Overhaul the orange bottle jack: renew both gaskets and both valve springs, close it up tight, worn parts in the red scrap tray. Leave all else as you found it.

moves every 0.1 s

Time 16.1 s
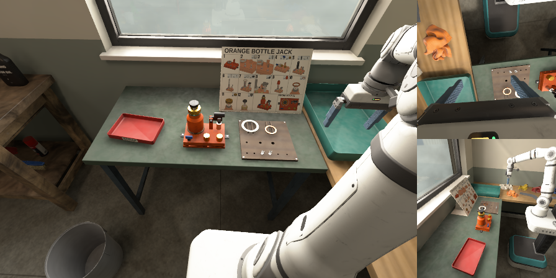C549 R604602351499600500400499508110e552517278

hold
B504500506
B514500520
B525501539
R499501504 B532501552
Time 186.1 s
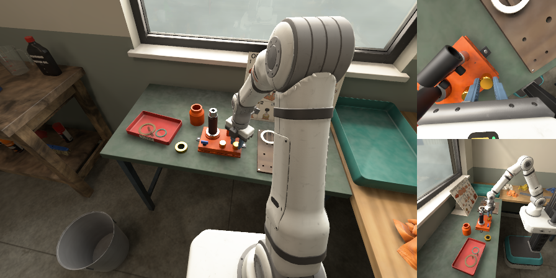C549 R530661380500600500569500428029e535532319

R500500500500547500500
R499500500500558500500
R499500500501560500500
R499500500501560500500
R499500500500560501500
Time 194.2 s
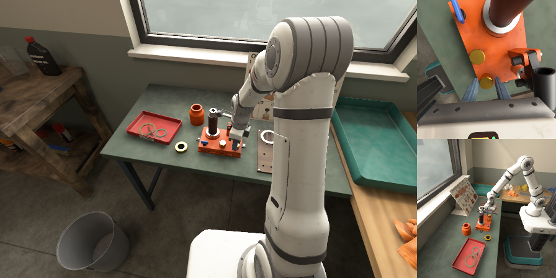C549 R530662380500600500529500596037e535532319

R500500500500440500500
R500500500500440500500
R500499500500439500500
R500500500500439500500
R500500500500440499500
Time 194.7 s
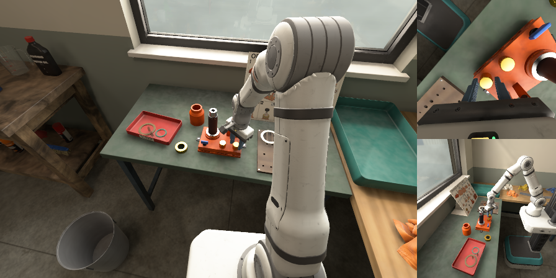C549 R530662380500600500427499568037e535532319

R500500499500440499500
R500499500499440500500
R501500500499440500500
R500500500500440500500
R500500499500439500500
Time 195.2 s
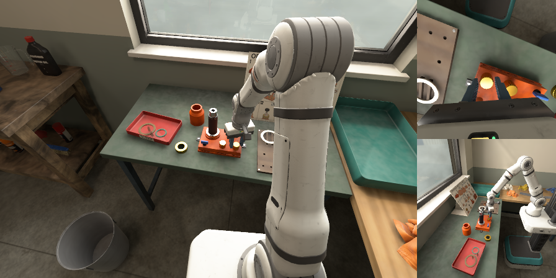C549 R530662380500600500403499476037e536533319

R500499500500439499500
R500500500500440499500
R500500500500440500500
R500500500500440500500
R500500500500440500500
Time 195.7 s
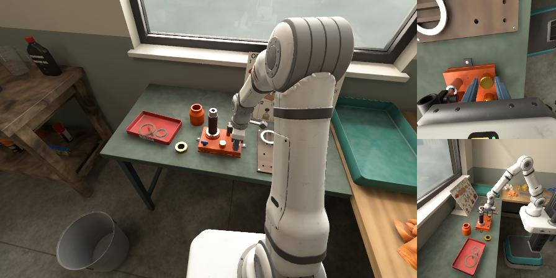C549 R530662380500600500490500400037e535533319

R500500500500440500500
R500500500500440500500
R500499500500443499480
R500499500500463499500
R500500499500486500500
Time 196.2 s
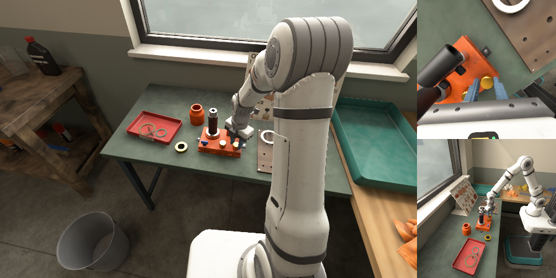C549 R530662380501600500569499428031e535533319

hold
hold
R500500500
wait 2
R500500500500524500500
R500500500500548500500
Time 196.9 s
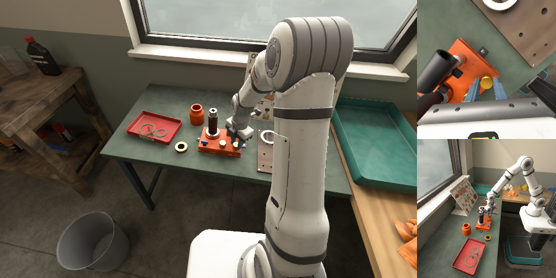C549 R530662379500600500561499421029e535533319

R500500500500558500500
R500500500501559500500
R500500500501560500500
R500500500501560501500
R500500500501559501500
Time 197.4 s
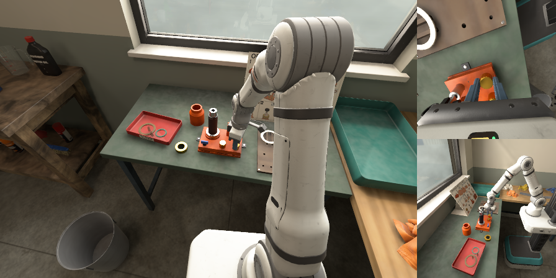C549 R530662379500600500448500414029e535533319

R500500501500559500500
R500500501500559500500
R500500501500559500500
R500500501501560500500
R500500501501560500500
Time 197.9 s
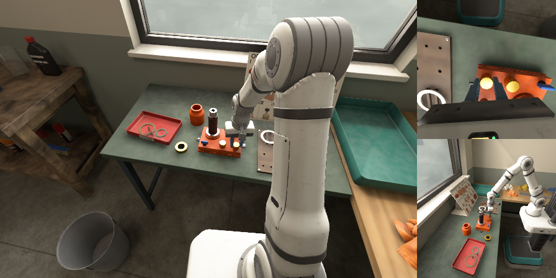C549 R530662379500600500400500507029e535533319

R500500501500559500500
R500500501500559500500
R500500501501559500500
R500500501501559500500
R500500501501560500500
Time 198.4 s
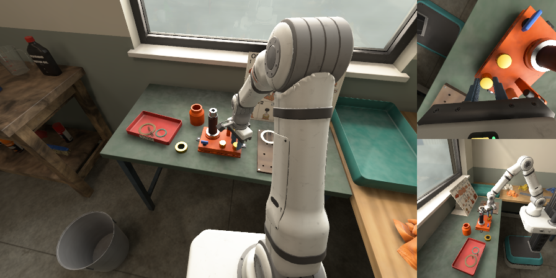C549 R530662379500600500460500591029e535533319

R500500501501560500500
R500500501501559500500
R500500501501558500500
R500500501501552500500
R500500500501544500500
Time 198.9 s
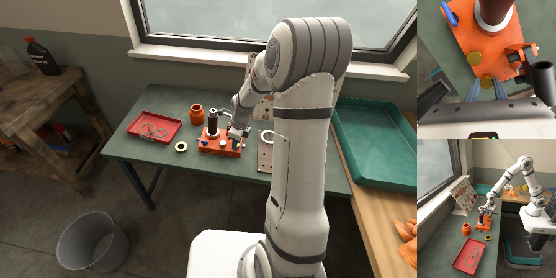C549 R530662380500600499556500583030e535533319

R500500500501535500500
R501500500501526500500
R501500500500517500500
R500500500500512500500
R500500500500507500500
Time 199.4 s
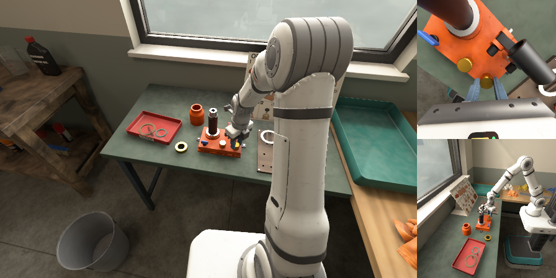C549 R530662380500600500581500558029e535533319

hold
hold
R500500500500501500510
R500500500500501500509
hold
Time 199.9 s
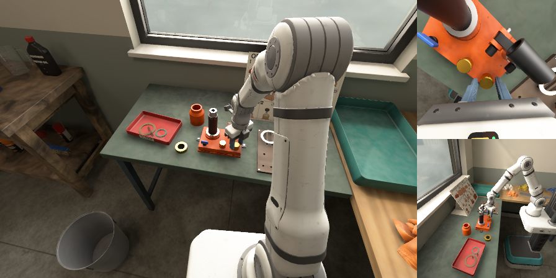C549 R530662380500600500582500557039e535533319

hold
hold
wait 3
R500488500
R500476500501496500500
R501465501503482502500
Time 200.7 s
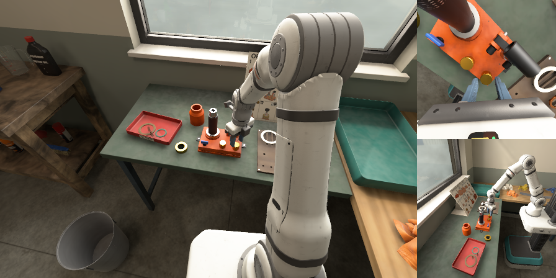C549 R530655380500600501579500561038e536530316

R502462501504467504540
R503466502504457506540
R503472502503452507540
R504477503502450507540
R506480503501450508540
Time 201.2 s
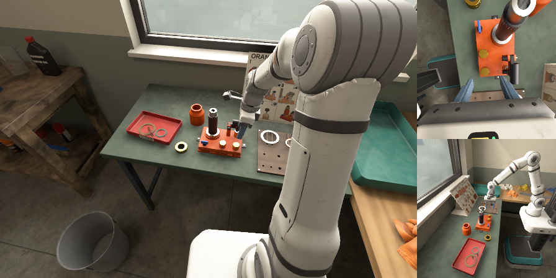C549 R532639381486599501508500600065e540525306

R510484503499450508540
R514488504498450508535
R517493505497450508500
R519498505495450507500
R521503505494450505500
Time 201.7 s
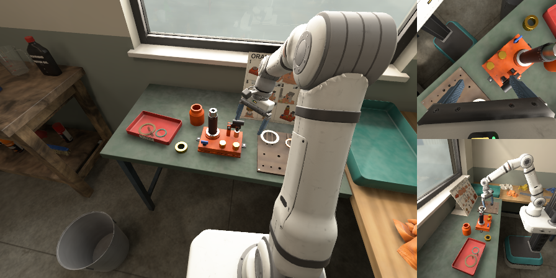C549 R540635383480595478426500567104e545530315

R521506505493451504500
R522507504492451503500
R523508505492450502500
R523509506492450500500
R523508507492451498500
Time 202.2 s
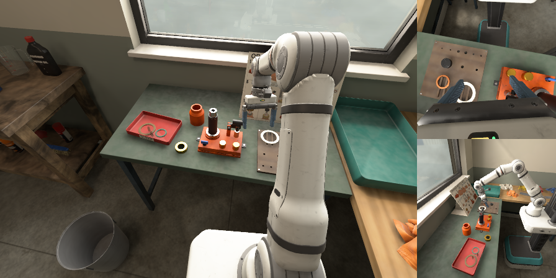C549 R552639386508590457402500481104e544541329

R523508508492451497500
R523509509492451496500
R523509510494451494500
R523510512495450493500
R522510513496450492500
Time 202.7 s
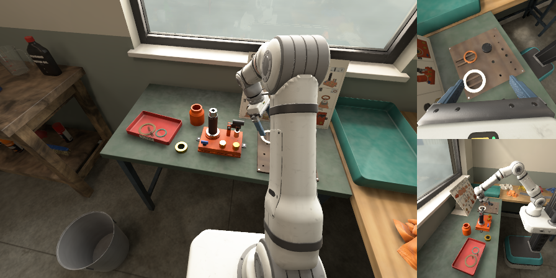C549 R565644392551582474455500411104e538543331

R520511514498450492500
R518512515499450492500
R516514515501451491500
R513520514502457493500
R510524511502462494500
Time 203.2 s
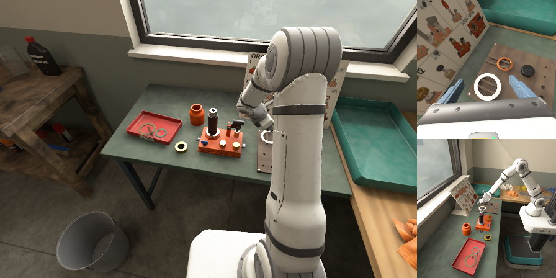C549 R574653400564573525538499407104e538538326

R506526508502471496500
R502526503502483499500
R500520501501493500500
R500510500
hold
